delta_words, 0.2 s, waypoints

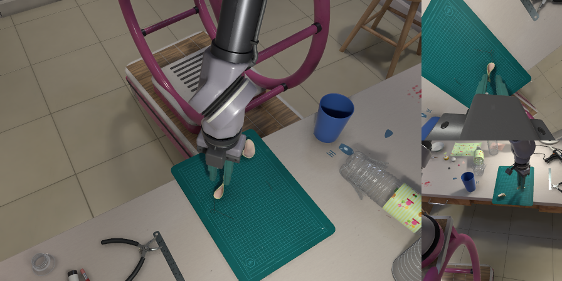R 19 676 402, 0 100 0, -94 0 33, 18. Camera 1464, 0 81 59, 100 0 0

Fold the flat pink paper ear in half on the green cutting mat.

R right 0 tipaway 0 close 4
